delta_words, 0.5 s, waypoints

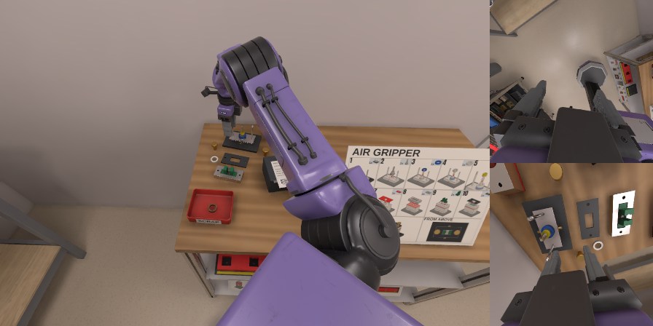R -57 555 649, 0 100 1, -26 0 -97, 46. L -544 161 -180, 0 100 0, 64 0 77, 94. Base. Head -50 49. Camera 670, 0 76 65, 100 0 0

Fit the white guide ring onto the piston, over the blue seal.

R left 64 down 67 near 62 tipaway 0 L away 1 E501500
